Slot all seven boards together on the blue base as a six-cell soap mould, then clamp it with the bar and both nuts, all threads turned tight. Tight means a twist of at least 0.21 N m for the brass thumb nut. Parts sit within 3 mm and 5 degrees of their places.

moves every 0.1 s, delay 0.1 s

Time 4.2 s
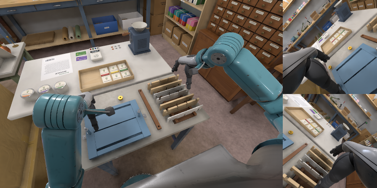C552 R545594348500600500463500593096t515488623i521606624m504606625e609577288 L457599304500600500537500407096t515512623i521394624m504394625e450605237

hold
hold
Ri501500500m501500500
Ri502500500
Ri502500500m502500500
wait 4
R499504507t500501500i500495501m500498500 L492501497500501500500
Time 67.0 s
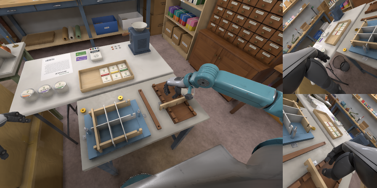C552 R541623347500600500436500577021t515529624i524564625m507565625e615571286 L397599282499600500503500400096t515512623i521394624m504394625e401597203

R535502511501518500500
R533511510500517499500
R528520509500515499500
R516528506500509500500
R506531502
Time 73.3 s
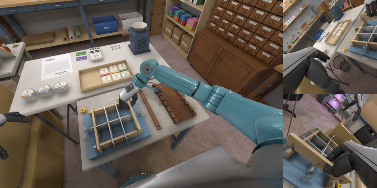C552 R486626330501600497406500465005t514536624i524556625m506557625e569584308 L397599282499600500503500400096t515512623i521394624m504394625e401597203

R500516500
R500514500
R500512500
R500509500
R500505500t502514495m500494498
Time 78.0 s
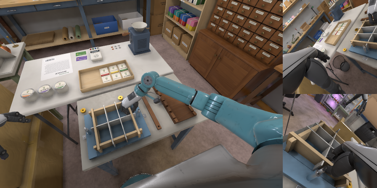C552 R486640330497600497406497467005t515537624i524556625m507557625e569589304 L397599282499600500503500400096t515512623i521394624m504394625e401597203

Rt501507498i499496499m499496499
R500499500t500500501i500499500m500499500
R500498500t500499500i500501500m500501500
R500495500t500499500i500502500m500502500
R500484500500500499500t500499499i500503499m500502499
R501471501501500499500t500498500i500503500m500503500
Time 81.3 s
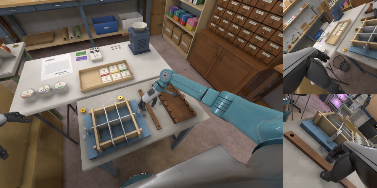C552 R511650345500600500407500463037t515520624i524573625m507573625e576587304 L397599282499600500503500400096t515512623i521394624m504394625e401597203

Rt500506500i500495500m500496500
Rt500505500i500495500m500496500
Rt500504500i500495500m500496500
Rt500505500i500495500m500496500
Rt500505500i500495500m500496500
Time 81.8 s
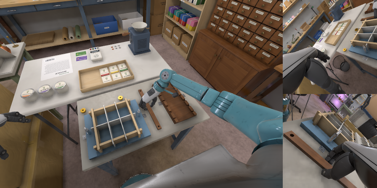C552 R511650345500600500407500463023t515528625i524565625m507567625e576587304 L397599282499600500503500400096t515512623i521394624m504394625e401597203

Rt499500500i499500500m500496500
Rt500500499m500495500
Rt500505498i499497499m500499499
Rt501512497i499494498m500498498
Rt501517496i499492498m499496498
Rt501517496i499492498m499494498
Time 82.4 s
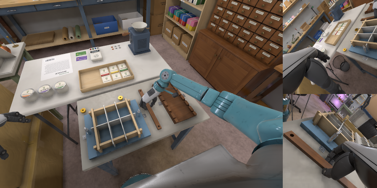C552 R511650345500600500407500463018t515529624i523562625m507563625e576587304 L397599282499600500503500400096t515512623i521394624m504394625e401597203

hold
Rt501515496i499491498
hold
Ri499491497
R500496500500499500500
R500489500
R500479500
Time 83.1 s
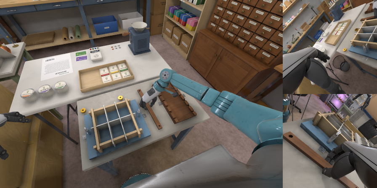C552 R511649344500600500407500462017t515530625i524562626m506563625e577587304 L397599282499600500503500400096t515512623i521394624m504394625e401597203

R500469500
R500461500e513487507
R500454501e513484509
R497454498499503500500e511486507
R491458495500508501500
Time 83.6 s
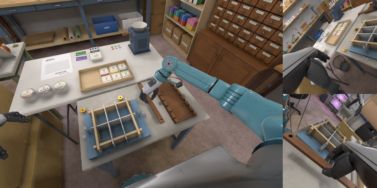C552 R511632344500600501407500462017t515530625i524562625m506563625e582581307 L397599282499600500503500400096t515512623i521394624m504394625e401597203

R487470492500513500500t503515495
R484484490499517500500
R481494488499518500500
R481499488500519501500
R481500487500519501500
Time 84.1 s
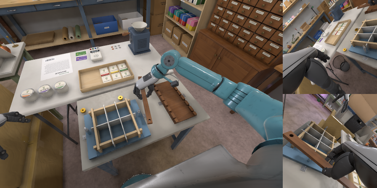C552 R503618339500600500401500489017t515530624i524562625m506563625e585579307 L397599282499600500503500400096t515512623i521394624m504394625e401597203

R481500487500519500500
R481500488500519500500
R481500489500519500500
R481500488500519500500
R482500488500519500500
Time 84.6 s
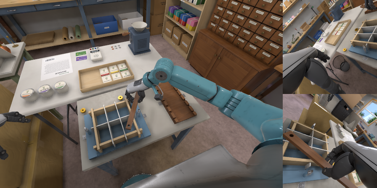C552 R493618333500600500403500525017t515530624i524562625m506563625e583584304 L397599282499600500503500400096t515512623i521394624m504394625e401597203

R481499488500519501500
R481500487500519501500
R481500487500519500500
R481500488500519500500
R481500488500519500500
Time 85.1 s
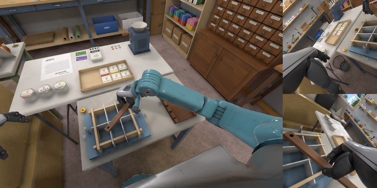C552 R483618326500600500418500557017t515530624i524562625m506563625e573592300 L397599282499600500503500400096t515512623i521394624m504394625e401597203

R482500488500519500500
R481500488500519500500
R481500488500519499500
R481501487500519499500
R481503488501518500500
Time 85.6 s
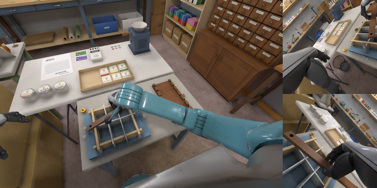C552 R473618320500600500443500582017t515530624i524562625m506563625e556598294 L397599282499600500503500400096t515512623i521394624m504394625e401597203

R484508489501516500500
R488515492500512500500
R493515496500507500500
hold
hold
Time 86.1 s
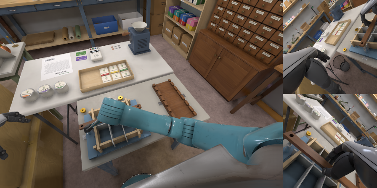C552 R467624315500600500463500593017t515530624i524562625m506563625e545601287 L397599282499600500503500400096t515512623i521394624m504394625e401597203

R500500499
hold
R500501500t502515496i498490497
R501503500501501500500
R502506500
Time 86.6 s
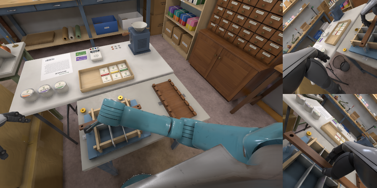C552 R466624315500600500463500593017t515530624i524562625m506563625e545601287 L397599282499600500503500400096t515512623i521394624m504394625e401597203

R502507500501501500500
R501508500
R500508500500501501500
R500506500
R501503500500500500500
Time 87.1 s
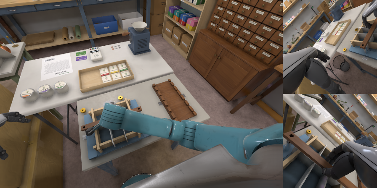C552 R467628315499600501465498594017t515530624i523562626m506563625e546602286 L397599282499600500503500400096t515512623i521394624m504394625e401597203

hold
hold
hold
R500504500
R500508500
R500509500
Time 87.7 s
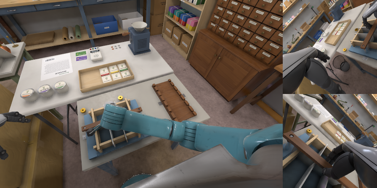C552 R467630315499600501464498593017t515530624i523562626m506563625e547603285 L397599282499600500503500400096t515512623i521394624m504394625e401597203

R500508500
hold
hold
hold
hold
hold
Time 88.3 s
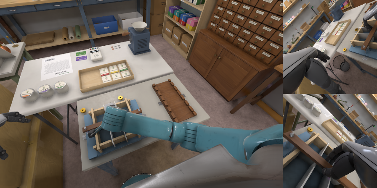C552 R467632315499600502464498593017t515530624i523562626m506563625e547603284 L397599282499600500503500400096t515512623i522395624m505394625e401597203

Li501500500m501500500
Li502500500
Li502500500m502500500
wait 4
Rt502511497i499492497m500496498 L503503509t500498501i501506501m500503500
R500499500t501504499i500497499m500498499 L507507519t500492501i500511501m500508500
R500498500t500499500i500501500m500501500 L509510526t500488501i500514500m500512500
R500495501t500499500i500501500m500501500 L510512530500501500500t500487501i500512500m500512500
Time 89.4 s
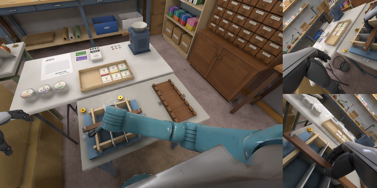C552 R467632315500600502464498593018t515530625i524562625m506563625e547603284 L398601286499600500503500400096t515510624i524401625m506397625e401597206

R500486502499499500500t500498500i500502500m500502500 L512513532i500512500m500512500
R499476506499497500500t500498500i500502500m500502500 L512513534i500513500m500512500
R500475517499492500500t500495500i500506500m500506500e500488519 L513513535500501499500t500497498i500510500m500512500
R500481528499486499500t500490500i500511500m500511500e507485525 L513513536t500493499i500505500m500510500
R501489534499483500500i500510500e511485525 L513514536t500490500i500502500m500505500
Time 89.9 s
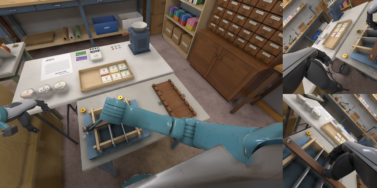C552 R467624319500600500459499591025t515526625i524566626m506567625e546601289 L404608303500600499502499400062t515496625i524421625m506417625e405598220

R501496535500483500500e512486522 L513514535t500494500m500501500
R501499535500483500500 L512514535501501500500t500492500i500505500m500505499
R500500535500483501500 L512514535t500499500i500501500m500502500
R501501535500482501500 L512515533t500499500
R501500535500482500500 L511516531t500498500
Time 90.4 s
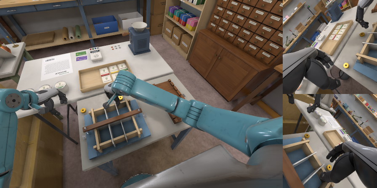C552 R467622337500600500433500574043t515518625i524576626m506576625e551593301 L411615322501600499501499400045t515485625i523426625m506425625e411597234

R501500534500483500500 L510519527
R501501534500483501500 L508521523
R501507534500484501500 L506523517501501500500
R500514531500485501500 L504524512
R500523519501490500500 L503525507e499500501
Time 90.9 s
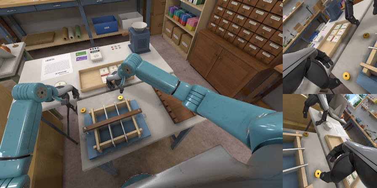C552 R467623356500600499413500549043t515518625i524576626m506576625e551583310 L415626336500600499500499400044t515483625i524424625m506424625e416596243

R500529509501495500500 L501524504e497500499
R500531502 L500522501
R500529500 L501521500500500500500
R500524499 L500517500
R501517500 L500512500
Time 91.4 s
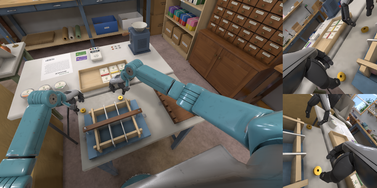C552 R467637361500600500408500540043t515518625i524576626m506576625e546583309 L416638338500600500500500400044t515483625i524424625m506424625e417596243

R501509500 L500506500
L500502499
hold
hold
R499506499 L500506500
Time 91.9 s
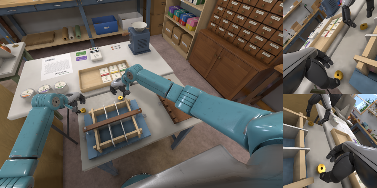C552 R467642361500600500408500540043t515518625i524576626m506576625e545584308 L416642338500600500500500400044t515483625i524424625m506424625e418596243

R499512499 L500513499
R499514499 L500515498
R500513500 L500514498501500500500
R500512500 L500513499
R500510500 L500512500e498499500
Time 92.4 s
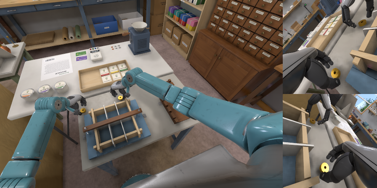C552 R467647361500600500408500540043t515518625i524576626m506576625e543585307 L416647338500600500500500400044t515483625i524424625m506424625e419597242

R500506500 L500507500e497498500
Le498499500
hold
L500501500
Rt500504500i500497500m500498500 Lt499497500i500503500m500503500
Rt500510500i500491500m500492500 Lt500491500i500508500m500508500
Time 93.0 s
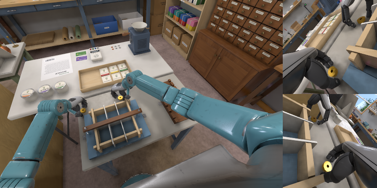C552 R467650361500600500408500540043t515518625i524576626m506576625e541585306 L416650338500600500500500400044t516483624i524424625m506424625e418597242

Rt500511500i500489500m500489500 Lt500494500i500506500m500506500
Rt501509498i500495499m500496499 Lt501485497i500506499m500506498
Rt502522494i499490497m500491497 Lt502471491i499513496m500512495
Rt503533487i498484495m499486494 Lt503464486i498517495m499517494
R500500500t503533486i497481494m499483494 Lt503471488i498517495m499514495
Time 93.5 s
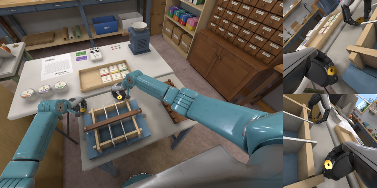C552 R467650361500600500408500540024t515528624i524567625m506568625e541585306 L416650337500600500500500400025t516472623i524432625m506433624e418597242

Lt504473490
Ri497480493 Lt503481493i498514496m501509497
Rt503528488i498482494m500486494 Li498513496
Rt503525490i498484495m500488495 Lt502481494i498512497m500507498
Rt502522492i498487496m500489496 Lt502483494i498511497
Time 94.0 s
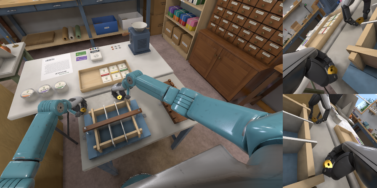C552 R467650361500600500408500540020t515531624i524567625m505566624e541585306 L416650338500600500500500400020t515469623i524433625m506436624e418597242

Rt502519494i498488497m500491497 Lt502484495m500506498
R500499500t502516495m500492497 L500500500t502485496i499510498
R500492500500499500500t502515495i499489497m500493497 L500495500
R500484500500497500500t501515495i499490497 L500488500500499501500t502485495
R500471500500490500500t501514496i499491497m501494498 L500480500500498501500t502485495m500505498
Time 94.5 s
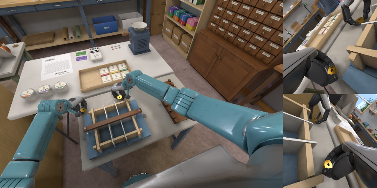C552 R467649361500600500408500539021t515530624i524566625m506566625e542585306 L416650337501600500500500400021t515470624i524433625m506435624e418597242

R500461500500482500500t501517495i499490497m500493498 L500475500500497500500t502486496i498509497
R501453499500475500500t502520494i498489497m500492497 L500470500500496500500t502487496
R504452496500469500500t502520493 L500466500500494500500
R511460487500460500500 L501465497499493500500t502485495
R519473478499452500500t502519494 L504465494499492500500t502483494i499510497m500506497
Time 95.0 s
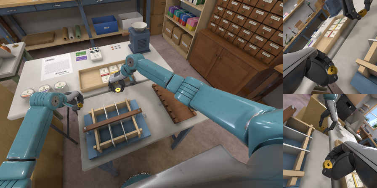C552 R468628360500600501400500505021t515530624i524566625m506566625e544577313 L416636337500600501507501400021t516470624i523433625m506435624e417597241

R525486472499448500500 L508469487500489500500t503480494i499512497m499509497
R527494469499448500500 L512475480500486500500t503477492i498515496m499511497
R527499469499448500500 L515486472500483500500t503473490i498517495m499512496
R525499471499447499500e490488504 L518494468499482500500t504471488m500512495e508513482
R523500473500447499500e490483506 L520499466499482500500t503475490i498516495m500510495e505511482
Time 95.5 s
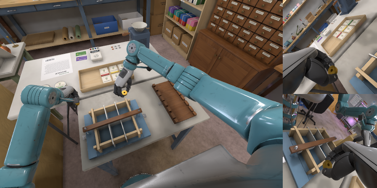C552 R480621346499600501436500423021t515530624i523566625m506566625e542571317 L421621329500600501529501404020t516470624i524434625m506437624e420600238

R521499476500447499500t502518494e493480507 L519501466499482500500t503478492i497513496m500509496e510511482
R521499477499447499500e496478508 L520501466499481500500t502482494i497511497m500507497e513510484
R521500478499447499500e498476509 L520502467499480500500t502484495i498510497m500506498e509508487
R519503480499448499500e498478507 L518504470500481500500t502485496m500505498e510507489
R516506482499449499500e497482505 L516506474499482500500t502486496e515507490
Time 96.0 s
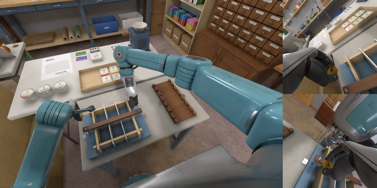C552 R491621334499600501518501402021t515530624i523566625m506566625e540560321 L430621313500600500557500418020t516470624i524433625m506436624e424605229

R511510487499452499500e494488501 L512510481499484500500t502487496i498509497m500505498
R507512493499460499500e491494499 L507513489499487500500m500504499
R503509497499476499500 L503510495499492500500t502488497i499508498
L501504499
Lt502486496i499509498m500505498
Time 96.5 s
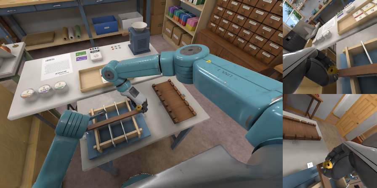C552 R497626328500600500586500449021t515530624i523566625m506566625e537555322 L437626302500600500579500439021t516471624i523434625m506436625e431608225

Lt501486496
Lt501487496m500504498
R500503501500500499500 L499503500501500502500
R500506502500500498500 L499506501
R500508502 L499508501501500501500t501488497m500504499
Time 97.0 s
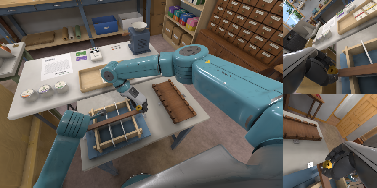C552 R497626328501600500586499450021t515530624i523566625m506566625e537556321 L436626302499600500579501439021t516471624i524434625m506436624e431608225

R499507501 L500507500t502487497
hold
R500502500 Lt502484495m500505498
Lt502486496m500504499
Lt502485496
R500501500500501500500t503520493i499488496 L499502500500501501500t502484495i498510497m500505498
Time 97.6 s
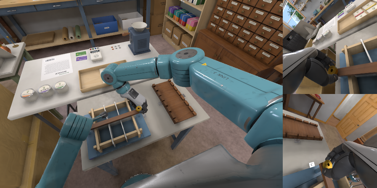C552 R497629328502600500586498450021t515530624i523566625m506566624e535557320 L436629302498600501579502439021t516471624i524434625m506436625e431608224

R500501500500505500500 L499502500500505500500
R500502500500511500500 L499501500499511500500t502485495i499509497
R500502500500521500500 L499501500499521500500
R501501500500531501500m500491497 L499501501500531500500t501483495i499510497
R501501500500541501500t503521493e520505504 L499501501500541499500t502480494i498511497m500506498
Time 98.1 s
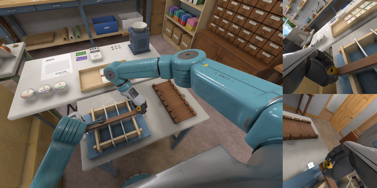C552 R497629328502600499573498432020t515530624i525565625m506566624e536558320 L436629302498600501563502422020t516471624i524434625m506437624e426608221

R501501500500548501500 L499501501499548499500t502477492i498513496m500507497
R501501500500551501500 L499501501499551500500e447474490
R501501500500551501500 L500501501500551500500
R501501500501551500500e547504501 L500501501499551499500
R501501499501551500500 L500501501499551499500t502479493
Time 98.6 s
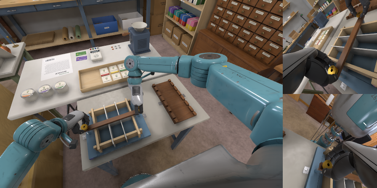C552 R498629328500600500503500400021t515530624i525565625m506565624e552561322 L436629303499600501489501401020t516471624i524434625m506437624e402597215

R501501499500551500500 L501501501499551499500
R501501499500551501500e550499492 L501501500499551499500t502480494i498512497m500506498e489481526
R501501499500552501500 L501501500499552499500
R501501499500551501500 L501500500500551499500t502481494i498511497
R501501499500546500500t503520493m499492497 L501500500500546500500t502483494m500505498
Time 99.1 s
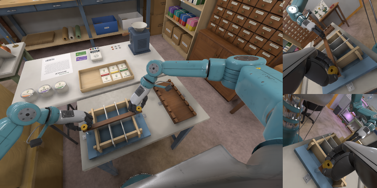C552 R498629328501600501415501447021t515530624i525565625m506565624e578561320 L436629303500600500409500459020t516470624i523434625m506437624e392585227

R501501498500542500500 L501501500500542500500t502484495i499510497
R501501498500540501500 L501501500500540500500t502485496m500504499
R500501498500538501500 L501500499500538501500t502483495m500505498
R500501498500537501500t504522493 L501500499500537501500
R500501498500541500500 L501500499500541501500
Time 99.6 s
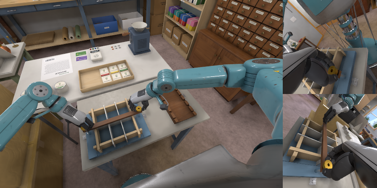C552 R498629327501600500402501519021t514530624i524565625m506565624e590560315 L437629303501600500405501533021t515471624i524434625m506437624e398580245

R499500498500547500500 L501500499500547501500e518479536
R499500499500551500500 L501500499500550501500e515469537
R499500499501552501500 L501500499500551500500t503481494e515464535
R499500499501552500500t505521493 L500500499500551500500e516466530
R498500499501551500500 L500500499500550501500e516473523
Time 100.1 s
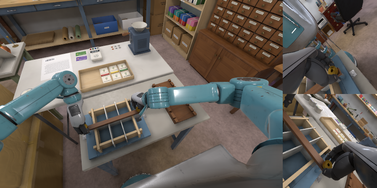C552 R498629327500600499444501583020t514530624i524565625m506565624e585574310 L437629303501600500456500590020t516471624i524435625m506437624e406567263

R498500499501545500500 L499500499500544501500
R499499499501537500500 L499500499500536500500e509488509
R499499499500524499500 L499499499500523500500
L499500499500510500500
hold
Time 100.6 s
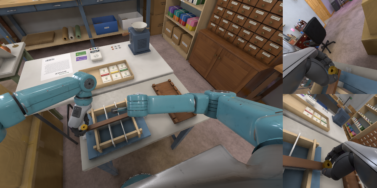C552 R497629327500600499514501599021t515530624i524566625m506565624e567586307 L437629303500600499528500596020t516471624i524435625m506437624e412558271

hold
R499500499500499500500t502513496i498492498m500495498 L499500499500498501500t501487496i499506498m500503499
R499500499500497500500t500503500i500498500m500499500 L499500499500496501500t500497500i500501500m500501500
R499500499500491500500t500499500i500501500m500501500 L499500499500490500500t500501500i500499500m500499500
R499500500500483500500t500499500i500501500m500501500 L499500500501482500500t500501500i500498500m500498500
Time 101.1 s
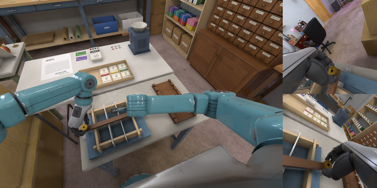C552 R497629327500600500511500599023t515529624i524567625m506566625e567586307 L437629303500600499526501597022t516473624i524434625m506437624e412558271

R499500500500474501500t500498500i500502500m500502500 L500500500501473500500t501501500i500497500m500498500
R499500500500465501500t500498500i500502500m500502500 L500500500500464500500t501501500i500497500m500497500e488504492
R499500501500456500500t500496500i500503500m500503500 L500501500500455500500t501503499i500497500m500496500
R500500501500449500500i500501500 L499501500501448500500t502502499
R501499501499446500500t500496500i500501500e533465507 L500500500501445499500e468506474
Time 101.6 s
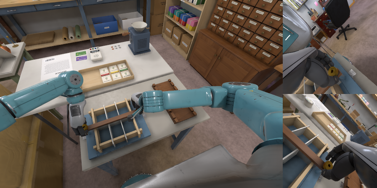C552 R497629327501600500451501587030t515525624i524570625m505570625e581579309 L437629302499600500465500594030t516477624i524430625m506432624e408560267

R501500500499447500500m501500500 L500499500500445499500t500501500i500499500m500498500
R501500501499452501500m501500500e510465513 L500499501500451499500
R501500502499458501500i499501500 L500500501500457499500
R501499503500461501500 L500500501500460499500m500499501e476501470
R500499502500462500500 L500500501500461499500m500499501
